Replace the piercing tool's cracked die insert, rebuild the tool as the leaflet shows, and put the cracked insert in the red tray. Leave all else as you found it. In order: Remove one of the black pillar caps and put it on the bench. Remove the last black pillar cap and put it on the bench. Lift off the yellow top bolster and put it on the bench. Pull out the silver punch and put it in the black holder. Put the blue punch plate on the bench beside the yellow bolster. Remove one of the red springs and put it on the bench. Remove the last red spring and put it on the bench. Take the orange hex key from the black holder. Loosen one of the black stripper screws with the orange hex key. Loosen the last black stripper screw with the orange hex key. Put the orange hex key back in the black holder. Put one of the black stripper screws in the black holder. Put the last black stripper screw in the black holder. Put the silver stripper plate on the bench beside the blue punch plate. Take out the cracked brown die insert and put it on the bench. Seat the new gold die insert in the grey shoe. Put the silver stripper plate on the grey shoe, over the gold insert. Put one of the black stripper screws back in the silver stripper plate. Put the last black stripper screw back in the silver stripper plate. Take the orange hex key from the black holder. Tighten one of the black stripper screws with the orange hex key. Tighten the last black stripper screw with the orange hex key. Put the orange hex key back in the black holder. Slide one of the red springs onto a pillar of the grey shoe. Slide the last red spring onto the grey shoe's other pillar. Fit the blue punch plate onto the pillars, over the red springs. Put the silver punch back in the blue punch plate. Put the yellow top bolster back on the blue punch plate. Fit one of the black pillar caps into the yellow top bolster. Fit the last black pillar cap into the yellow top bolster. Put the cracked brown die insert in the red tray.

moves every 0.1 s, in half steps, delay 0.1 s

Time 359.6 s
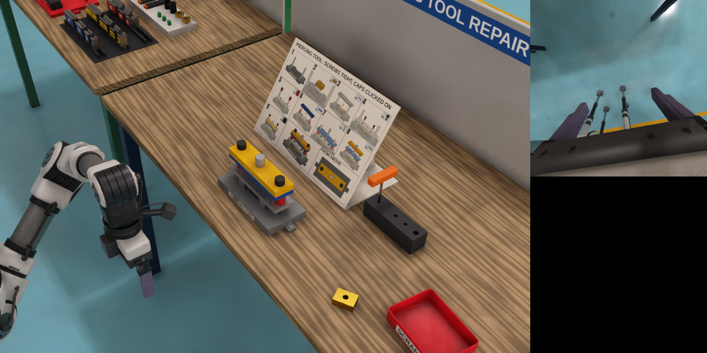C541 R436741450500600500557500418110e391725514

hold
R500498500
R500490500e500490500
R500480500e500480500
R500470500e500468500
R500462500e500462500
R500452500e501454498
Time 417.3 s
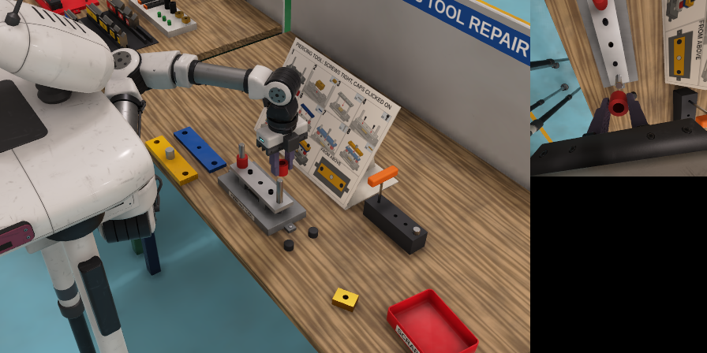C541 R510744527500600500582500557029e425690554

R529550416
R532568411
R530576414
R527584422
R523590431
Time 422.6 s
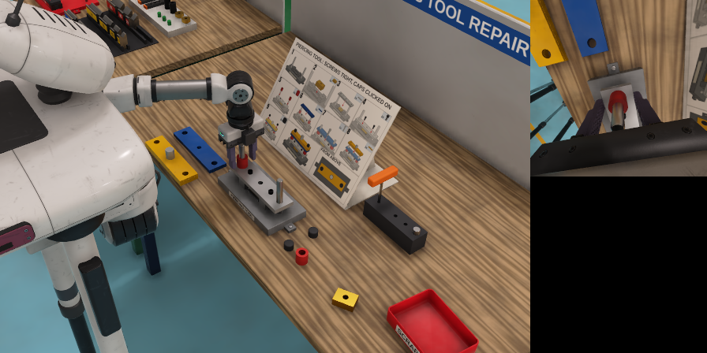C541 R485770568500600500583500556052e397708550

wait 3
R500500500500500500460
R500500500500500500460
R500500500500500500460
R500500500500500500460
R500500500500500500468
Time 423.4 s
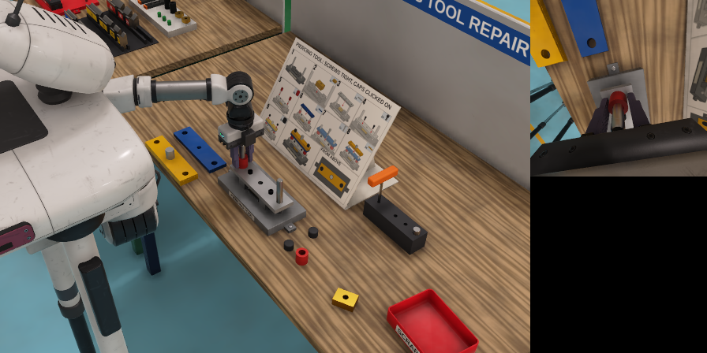C541 R484770568500600500583500556029e397708550

hold
R500496500
R500484500
R499464497
R501442498
R500428500
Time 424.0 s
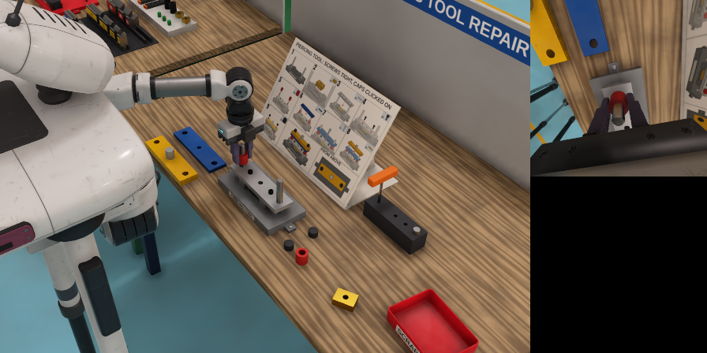C541 R484764568500600500582500557029e396704549

R501422498
R502420497
R503418495
R514424483
R533442462
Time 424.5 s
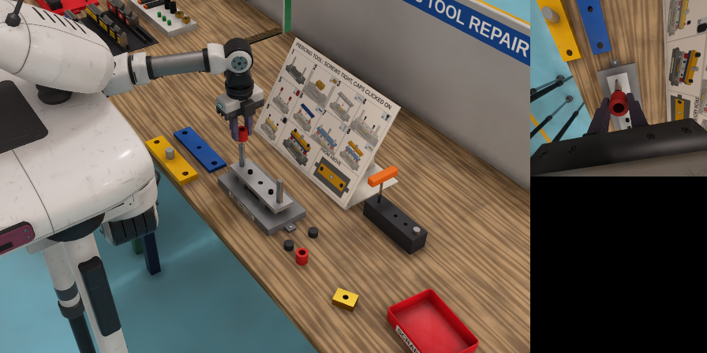C541 R485743567500600500582500557029e398694548

R552466439
R568490423
R573512414
R574528413
R574536413
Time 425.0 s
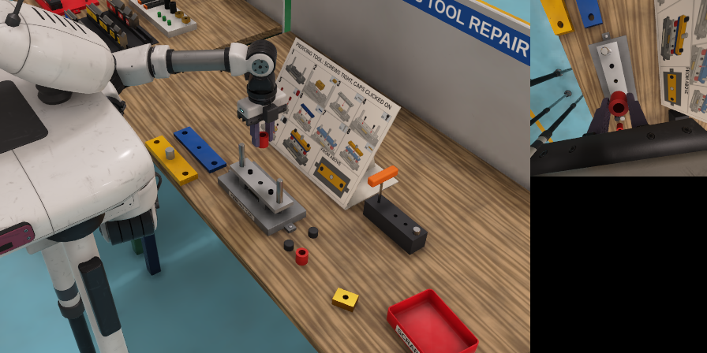C541 R500741550500600500582500557029e409690551

R574538413
R573542414
R574544417
R571550418e595520507
R570556419
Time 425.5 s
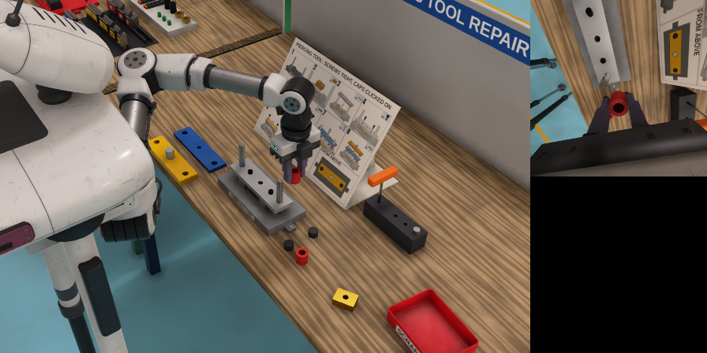C541 R519751529500600500582500557029e431691554

R564564425
R559574431
R551584440
R541592455
R526590472
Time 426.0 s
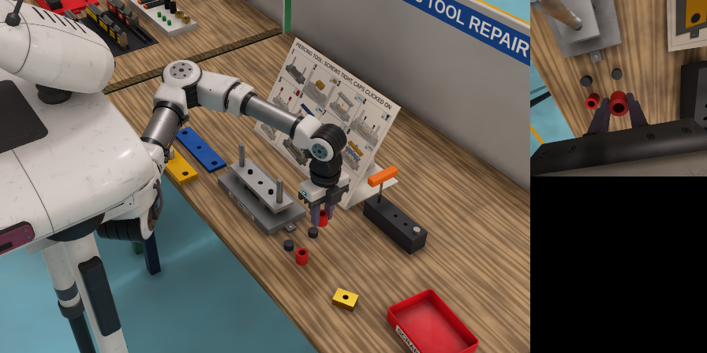C541 R534770511500600500583500556029e454698553

R512576486
R502556497
R500536500
R500520500
R502508501
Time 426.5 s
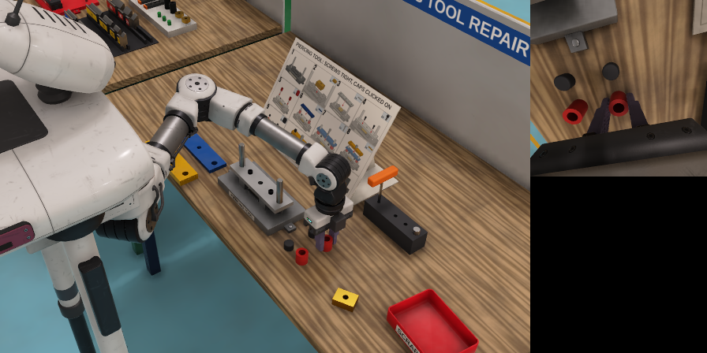C541 R536785508500600500583500556029e461707553

hold
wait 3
R500500500
hold
hold
hold
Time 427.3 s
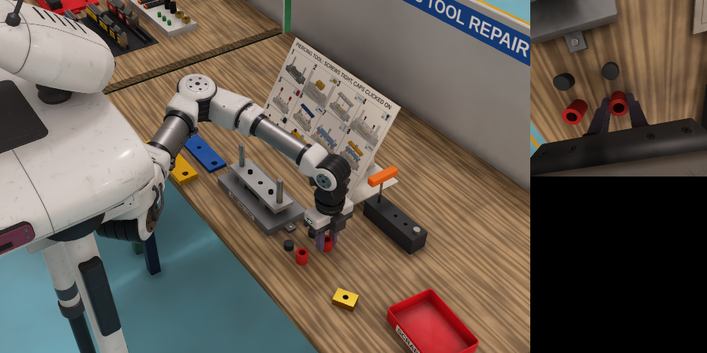C541 R536785508500600500583500556029e461707553

R502502501500500500517
hold
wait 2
R500500500
hold
R500496500
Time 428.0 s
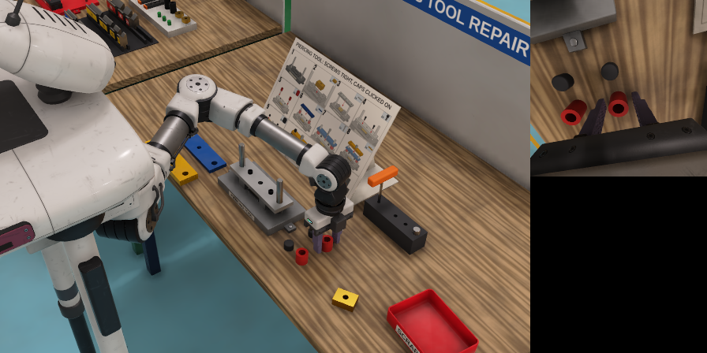C541 R536786508500600500583500556046e461707553

R499488502
R499472502
R500448500
R502426501500502500500
R507404505500508500500
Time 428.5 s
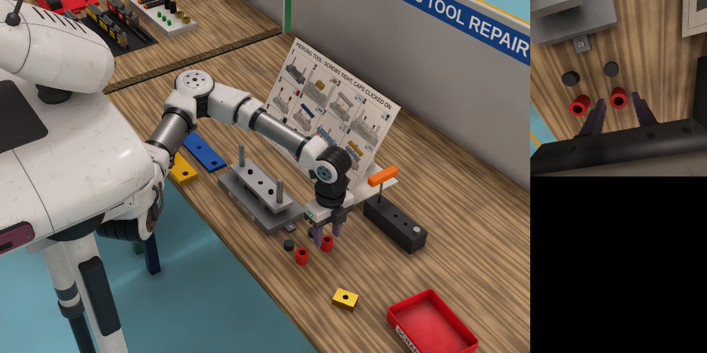C541 R536776509500600500583500556046e459702553

R515394510500518500500
R528394519500534500500
R540404530500554500500
R557424544500574500500
R569446555502588501500
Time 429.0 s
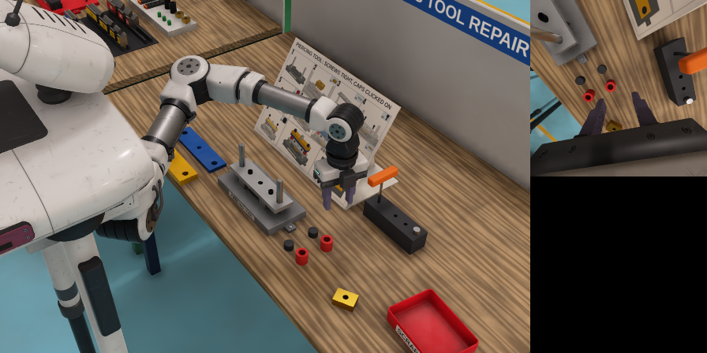C541 R544751515501600500597499522046e462693550

R576472559502596501500
R577488560500600500500
R576498559500598500500
R571500556501592498500
R562502547501578498500
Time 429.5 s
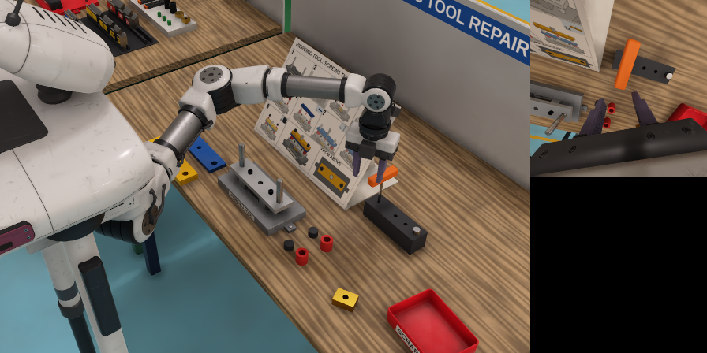C541 R563747530500600499582500442046e476698545

R549502538501562498500
R532502527503542499500
R519502515503526499500
hold
hold
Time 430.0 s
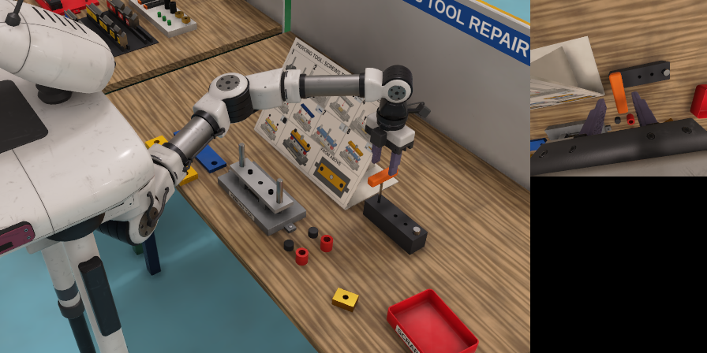C541 R571747536499600500557500418046e482699541

hold
hold
R502500501
hold
R500500500
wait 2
R499512497500502500500
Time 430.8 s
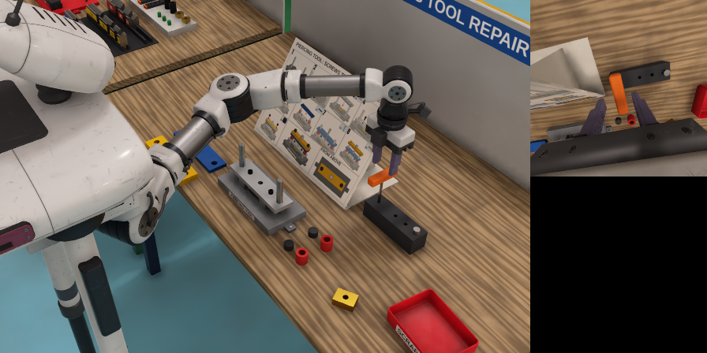C541 R571747536500600500557500418046e482699541

R499528497500504500500
R499552497
R500572500
R500584500
R500582500
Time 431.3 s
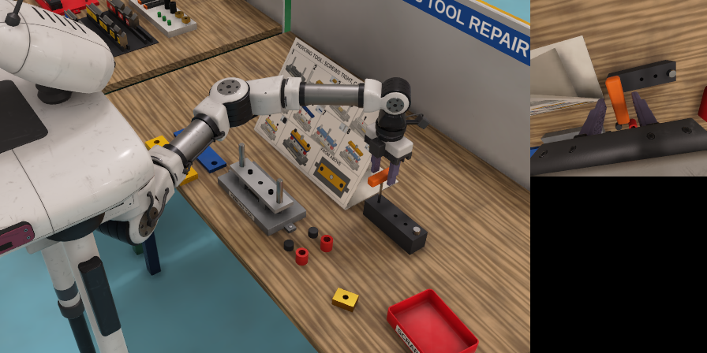C541 R571759536500600500556500417046e482706543

R500564500
R499544502
R499528502
R500520500
R502510501
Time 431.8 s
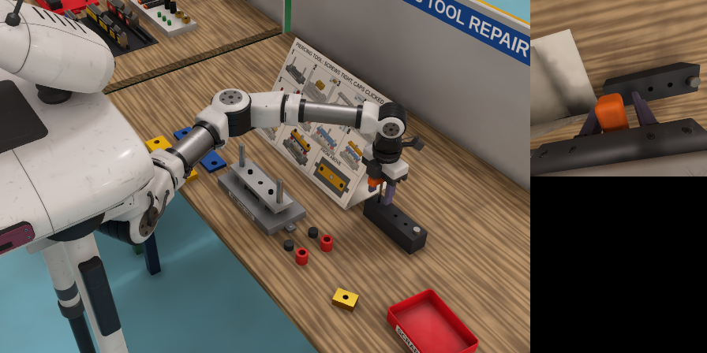C541 R571772536500600500556500417046e481711543

hold
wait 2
R500506500500500500460
R500506500500500500460
R500506500500500500460
hold
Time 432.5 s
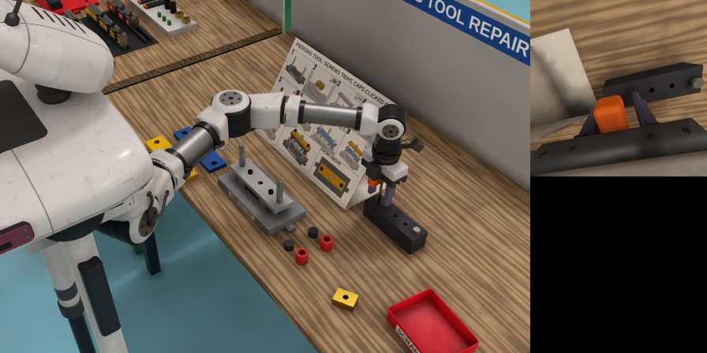C541 R571772536500600500556500417042e482711543

R500506500500500500460
R500506500500500500472
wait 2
R502500501
R500488500
R500468500
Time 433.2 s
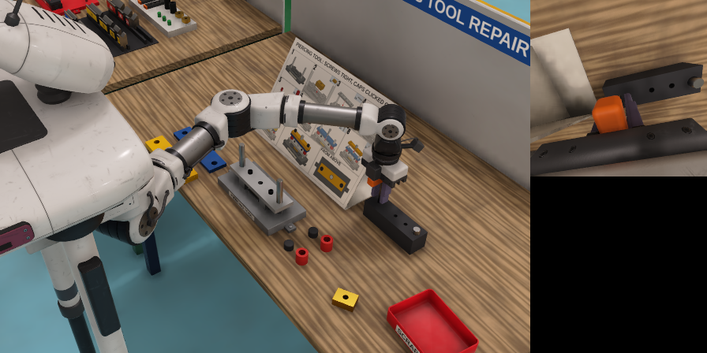C541 R571772536500600500556500417021e481711543

R500442500
R500428500
R501424498
R492424502
R477422506
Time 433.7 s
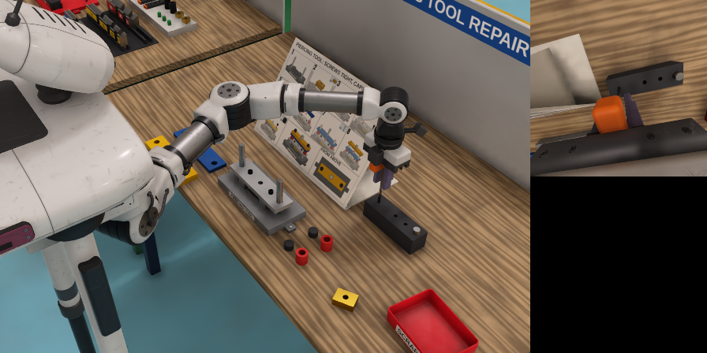C541 R571756536500600500556500417021e481703542

R451430515
R424446523
R404466531
R394486534500498500500
R391498535
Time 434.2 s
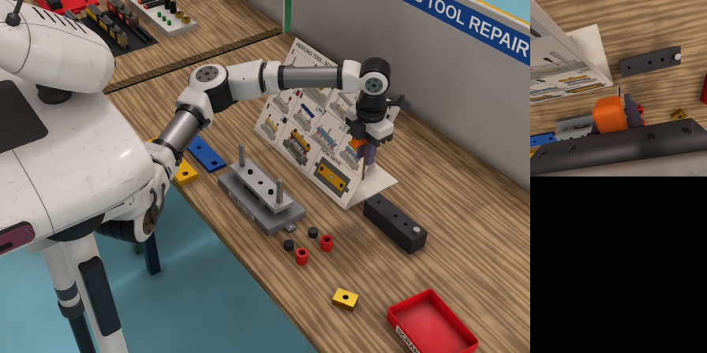C541 R554743541500600500556500417021e463696550

R391508535
R390512533
R389514535
R389512535499498502500
R391512535
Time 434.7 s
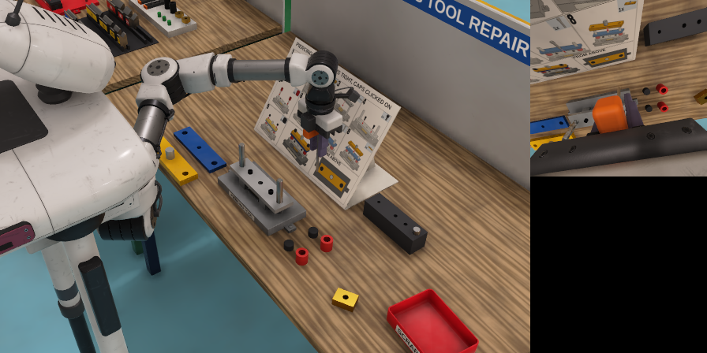C541 R526745549501600501557500418021e434698556

R391512535
R390514533
R395512532
R408510529
R428506523499498502500
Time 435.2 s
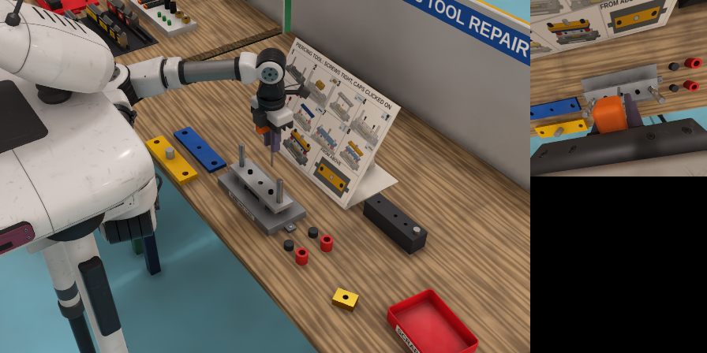C541 R499747557501600500558500418021e408702553

R451506515
R473504508
R488502504
hold
hold
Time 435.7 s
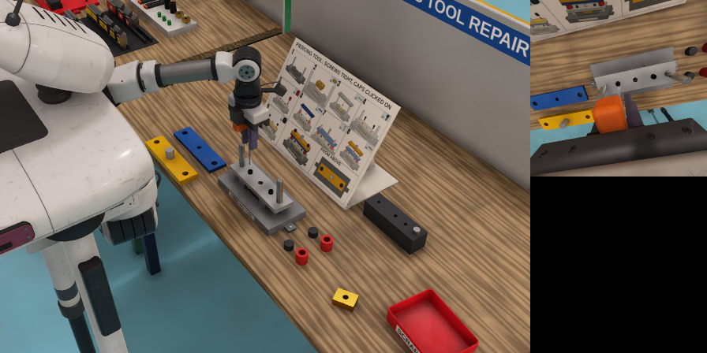C541 R490748560500600500558500419021e401703551

hold
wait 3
R500514500501500498500
R500528500502502497500
R499532502
R499526502
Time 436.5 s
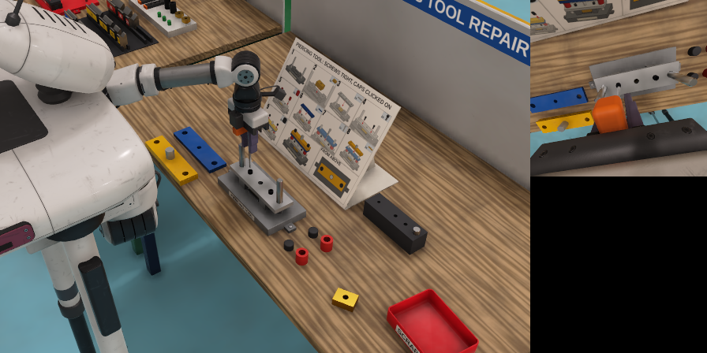C541 R490752560502600501558500418021e401704551

R500520500
R500516500
hold
R500504500500496500500
R500504500500486500500
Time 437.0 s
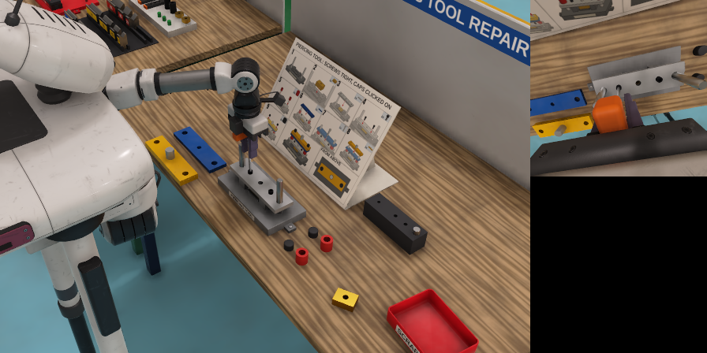C541 R490756560502600501558500418021e400707551

R500504500500472500500
R500504500500456500500
R500504500500440500500
R500504500500424500500
R500504500500410500500e500496500
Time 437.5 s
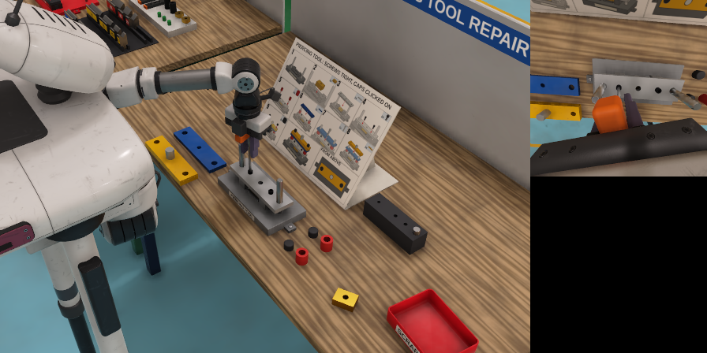C541 R490756560501600502586500449021e400705551

R500504500498394499500
R500504500498382499500
R501504498500376500500
R501504498500376500500
R501504498500376500500
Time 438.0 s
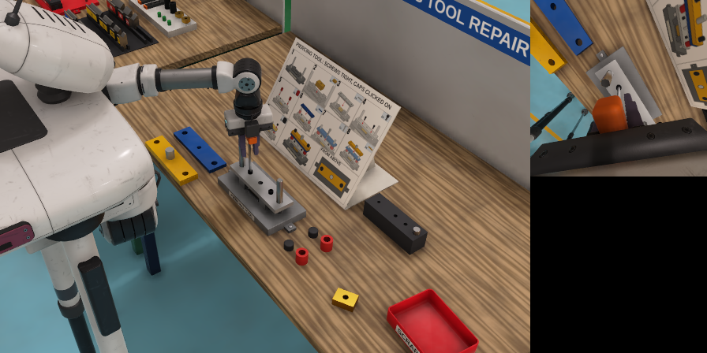C541 R490756560500600502593500536021e401702551

R503504499498374499500
R503504499498374499500
R503504499498374499500
R503504499501374498500
R503504499501374498500
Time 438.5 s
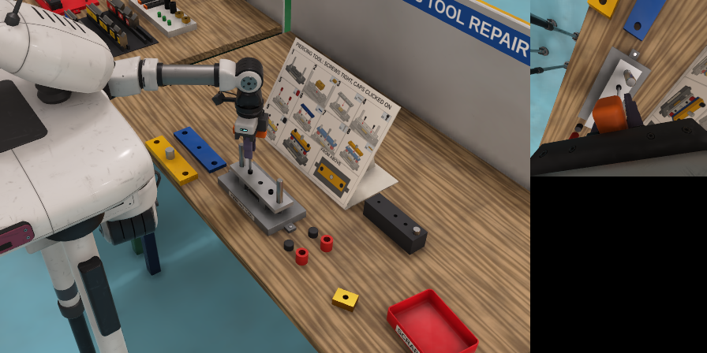C541 R490756560499600500512500599021e402695550

R502504501498374499500
R502504501498374499500
R502504501498374499500
R503502499501374498500
R502504501501374498500e497498498
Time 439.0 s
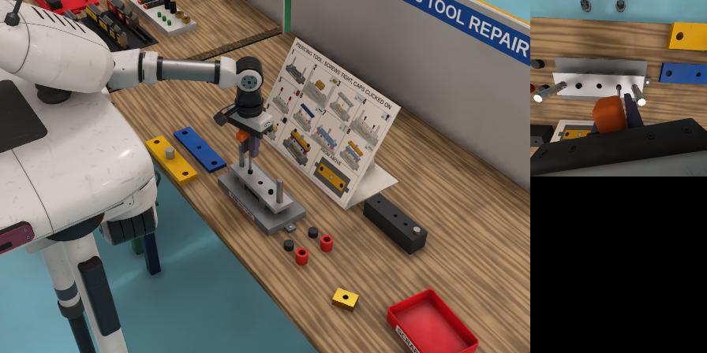C541 R490755560499600499411500546021e402686547

R502504501498376499500e494510501
R502502501499376497500
R502502501499374497500e496504499
R502504501501374498500e494508501
R502502501498378499500
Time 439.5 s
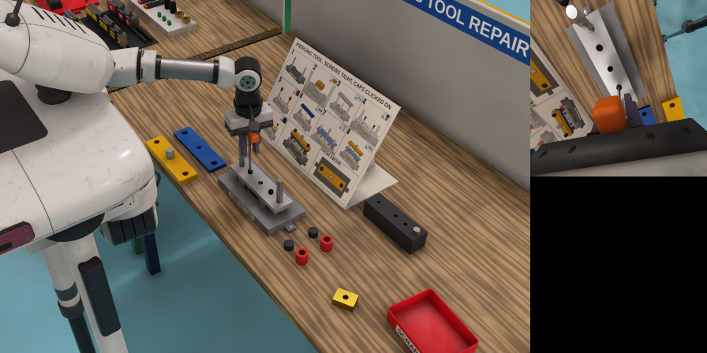C541 R490755560501600499412500452021e402686547

R500504500499388497500
R500504500499404497500
R500504500501440498500
hold
hold
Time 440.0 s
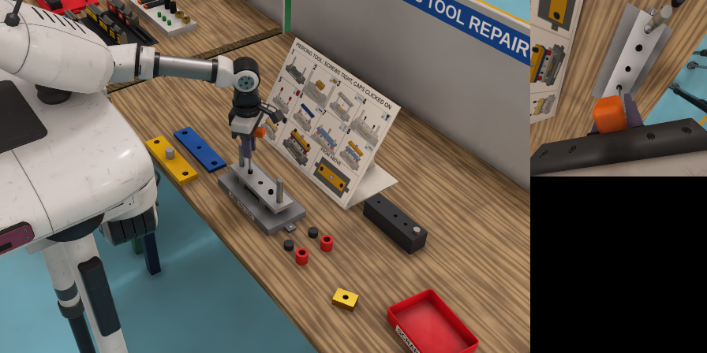C541 R489755560502600500472501404021e402681545

hold
R503488499e499506502
R503476499498506499500e495520507
R503474499498536499500e494538513
R500486500500570500500e495540514
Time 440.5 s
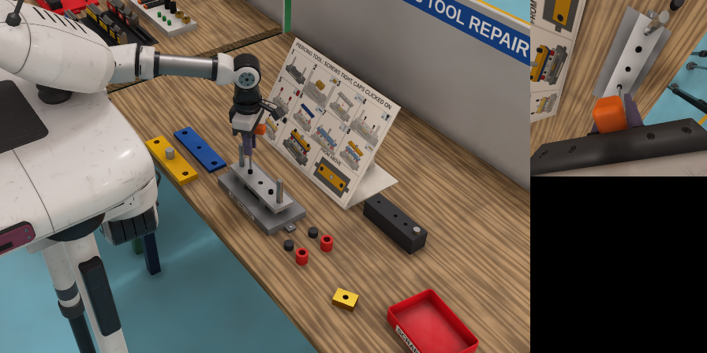C541 R490752560502600500469500405021e401683546

R500492500502598501500e499534512
R500492500502612501500
R500490500500618500500
R500490500500618500500
R500490500502618501500e504512505
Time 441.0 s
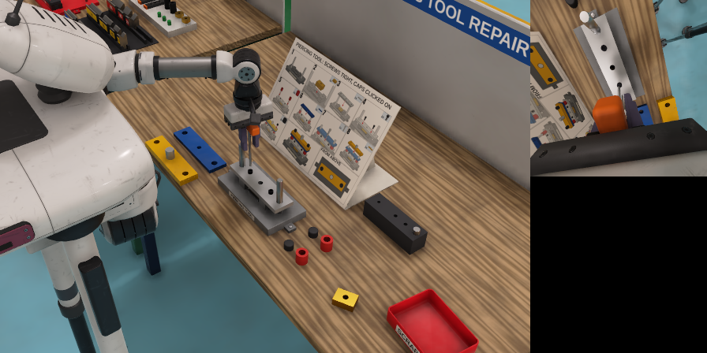C541 R490750560501600499403501476021e401693549

R501492498502620501500e507510505
R501492498502620501500
R501494498500620500500
R498498499500620500500
R498500499499620502500
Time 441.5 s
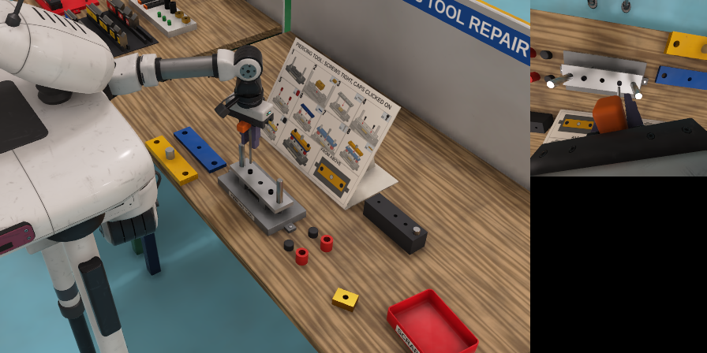C541 R490748560500600499431500573021e402697550

R500500500502620501500
R500500500502620501500
R498500499500620500500
R498500499499620502500e501512503
R500500500500620500500
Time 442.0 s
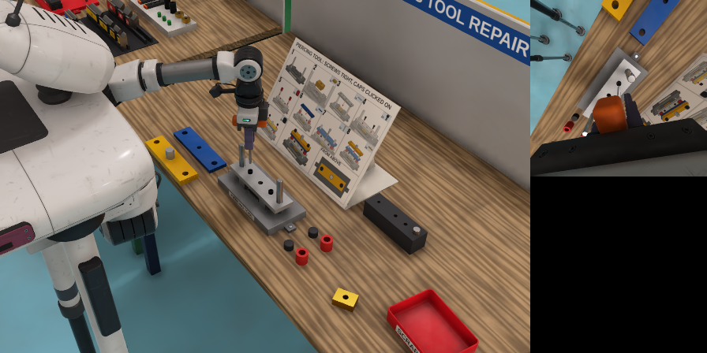C541 R490748560499600501529500596021e402703552

R500500500500620500500e500500500
R497500501500620500500e492484494
R497500501502618501500
R500500500500618500500
R502500501500620500500
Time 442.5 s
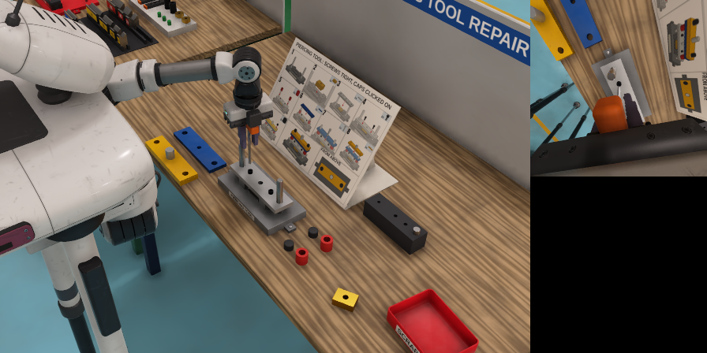C541 R489748560500600502595500532021e401702551

R501500503500620500500e496504499
R500498500502618501500e493482495
R498498499502608501500
R500500500500592500500
R499502502500556500500
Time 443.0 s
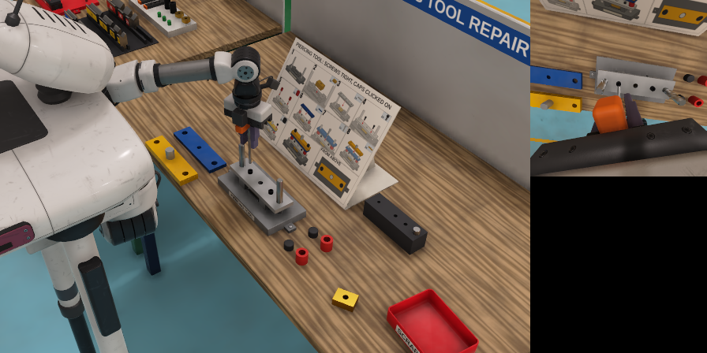C541 R490748560501600501574500432021e401704551

R502500501500522500500
R500498500500504500500
hold
R500500500
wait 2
R498514499500502500500
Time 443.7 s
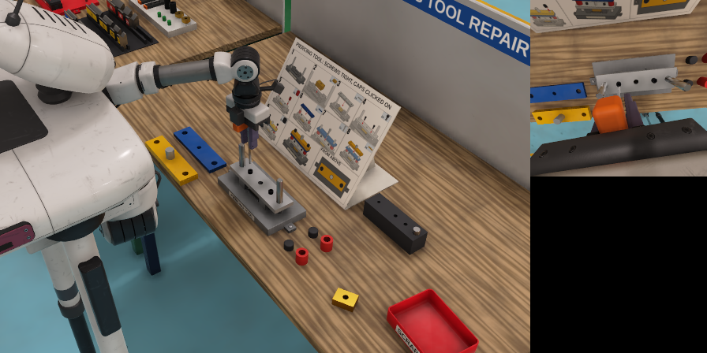C541 R490748560501600501566500425021e401704551

R497528501
R497532501
R500528500
R500520500
R500516500502494501500
